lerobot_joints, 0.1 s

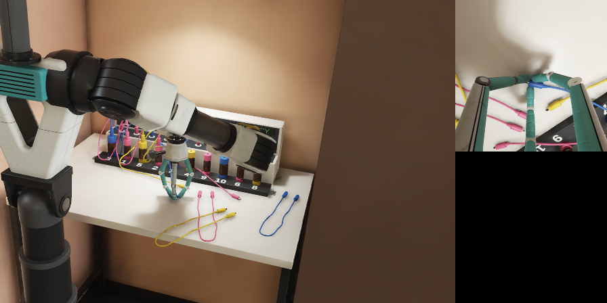R joints 48 47 -74 116 57 -88 51, 469 -182 12, 0 0 -100, 97 26 0, 11, tips 0 -10 198, 8 4 198, -16 8 200. Torso joints 494. Base. Camera -886 -646 864, 88 19 -43, 25 -97 8
{"j1.pos": 47.6, "j2.pos": 47.1, "j3.pos": -74.3, "j4.pos": 116.3, "j5.pos": 57.3, "j6.pos": -87.6, "j7.pos": 50.9, "grip.pos": 6, "thumb_x.pos": 0.0, "thumb_y.pos": -9.6, "thumb_z.pos": 197.8, "index_x.pos": 7.9, "index_y.pos": 3.7, "index_z.pos": 197.6, "middle_x.pos": -16.1, "middle_y.pos": 7.5, "middle_z.pos": 199.7, "t1.pos": 493.5, "forward.pos": 0.0, "left.pos": 0.0, "turn_left.pos": 0.0}

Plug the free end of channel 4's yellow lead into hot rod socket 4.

{"j1.pos": 48.1, "j2.pos": 47.2, "j3.pos": -73.9, "j4.pos": 116.9, "j5.pos": 58.1, "j6.pos": -88.4, "j7.pos": 50.9, "grip.pos": 12, "thumb_x.pos": 0.0, "thumb_y.pos": -16.6, "thumb_z.pos": 197.8, "index_x.pos": 13.9, "index_y.pos": 7.7, "index_z.pos": 197.6, "middle_x.pos": -21.1, "middle_y.pos": 10.5, "middle_z.pos": 199.7, "t1.pos": 493.5, "forward.pos": -0.2, "left.pos": 0.0, "turn_left.pos": 0.0}
